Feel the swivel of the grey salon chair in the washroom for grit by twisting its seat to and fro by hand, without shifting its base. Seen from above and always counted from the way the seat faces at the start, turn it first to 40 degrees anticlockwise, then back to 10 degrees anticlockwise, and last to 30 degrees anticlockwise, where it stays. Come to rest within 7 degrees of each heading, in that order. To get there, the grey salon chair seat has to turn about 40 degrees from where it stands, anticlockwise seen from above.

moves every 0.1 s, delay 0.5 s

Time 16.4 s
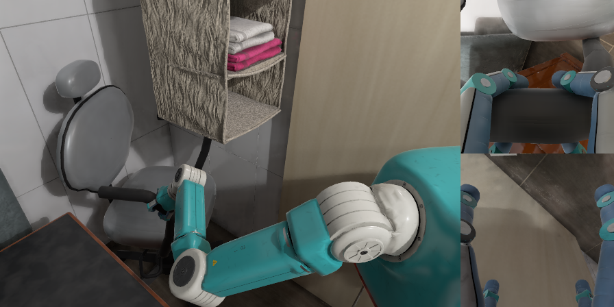C536 R624717403500600506425496566126t500427623i572500623m500572623r428500623e681666352 L450676422445579527577536553034t500528620i521500621m500481620r484500620e492639335

L523457484t500525499i525500497m500467498r464500498
L525461484t500532498i530500497m500464497r460500497
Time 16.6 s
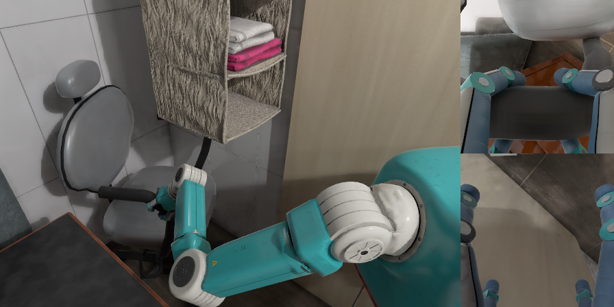C536 R624717402500600506425496566126t500427623i572500623m500572623r428500623e681666352 L450676422444578527577536553040t500531621i525500622m500478622r481500621e492639335

L522467489t500523500i529500499m500471499r469500499
L520470490t500510501i517500501m500484501r484500501
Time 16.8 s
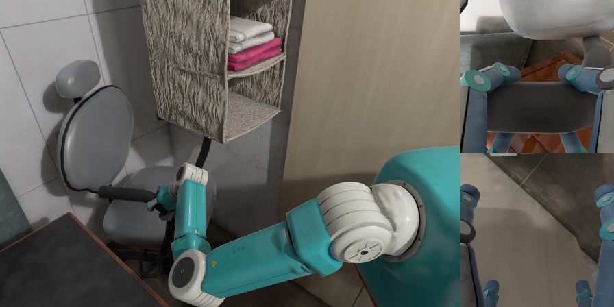C536 R624717403500600506425496566126t500427623i572500623m500572623r428500623e681666352 L451674421444578527577537552051t500537622i532500624m500473622r476500622e492639335

L516475491
L508487495t500500501i500500501r501500502
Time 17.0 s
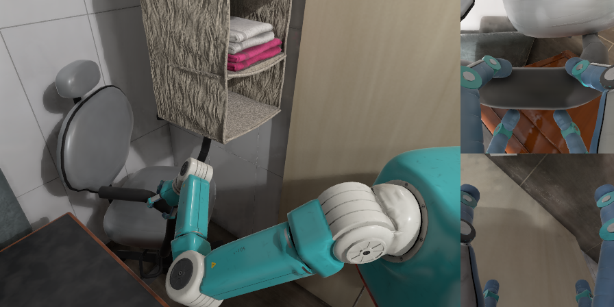C536 R625716402499600506425495566126t500427623i572500623m500572623r428500623e681666352 L455666418443577528576538553073t500546622i542500623m500460623r462500622e491637333

hold
L500498500m500501500
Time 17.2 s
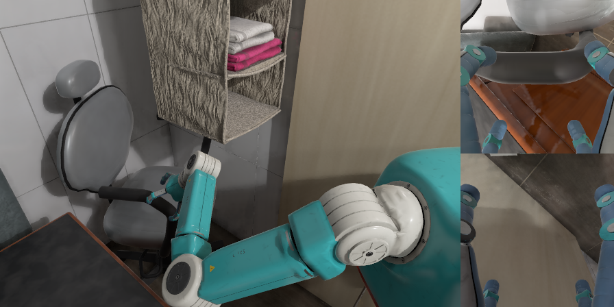C536 R625716402499600506425495566126t500427623i572500623m500572623r428500623e681666352 L460659415443577528577538552117t500568622i561500622m500437622r436500622e490636330

Lt500499500
hold
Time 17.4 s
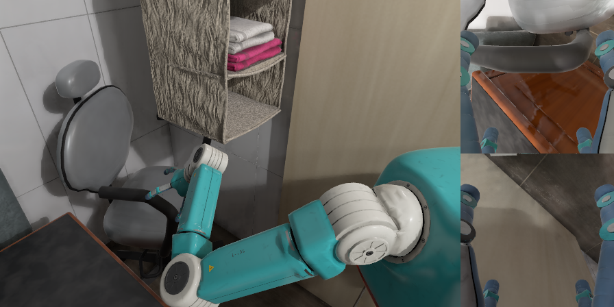C536 R625716402499600506425495566126t500427623i572500623m500572623r428500623e681666352 L465653413443577528577538552126t500573623i574500622m500426622r426500622e489635330

hold
hold
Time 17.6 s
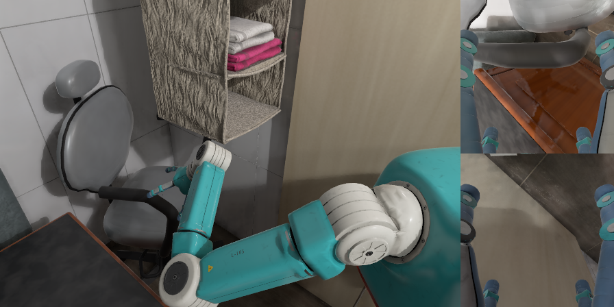C536 R625716402499600506425495566126t500427623i572500623m500572623r428500623e681666352 L466652413443577528577538552126t500573623i573500623m500426623r426500623e489634330

hold
hold
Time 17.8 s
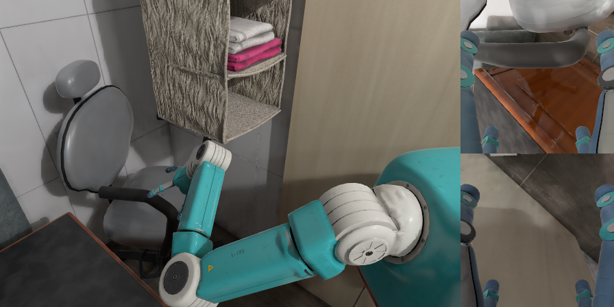C536 R625716402499600506425495566126t500427623i572500623m500572623r428500623e681666352 L466651413443577528577538552126t500573623i573500623m500427623r427500623e489634330

hold
hold
